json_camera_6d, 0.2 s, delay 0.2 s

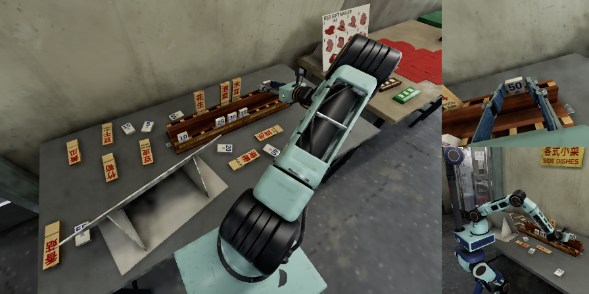R 232 -300 918, -46 -43 77, 87 -39 30, 54. Base. Camera 1459, 0 -60 -80
{"arm": {"position": [0.232, -0.300, 0.918], "rotation": [-0.175, -0.810, -0.560, 0.868, -0.395, 0.300], "gripper": 0.054}, "base": [0.000, 0.000, 0.000]}

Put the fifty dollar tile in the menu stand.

{"arm": {"position": [0.232, -0.300, 0.917], "rotation": [-0.175, -0.810, -0.559, 0.869, -0.394, 0.300], "gripper": 0.030}, "base": [0.000, 0.000, 0.000]}
